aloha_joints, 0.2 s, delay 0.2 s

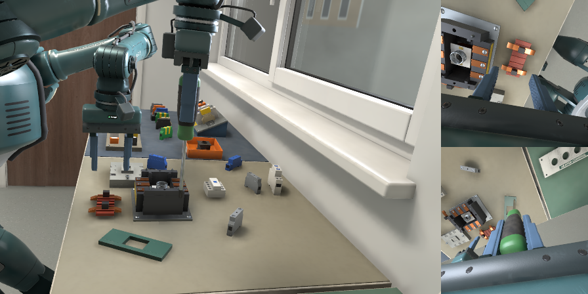R joints 134 46 -105 88 120 -108 -129, 437 -261 271, 0 1 -100, -14 -99 -1, 29. L joints 112 4 -92 106 111 -84 18, 307 -65 103, 1 0 -100, -99 -15 -1, 52. Torso joints 244. Base. Camera 377 -850 402, 19 94 -29, 98 -16 12
[1.959, 0.077, -1.608, 1.847, 1.935, -1.464, 0.320, 0.48, 2.346, 0.806, -1.838, 1.533, 2.096, -1.887, -2.258, 0.26, 0.244, 0.000, 0.000, 0.000]

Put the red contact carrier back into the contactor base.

[1.895, 0.054, -1.691, 1.893, 1.842, -1.380, 0.305, 0.48, 2.346, 0.807, -1.838, 1.535, 2.096, -1.887, -2.257, 0.00, 0.244, 0.000, 0.000, 0.000]
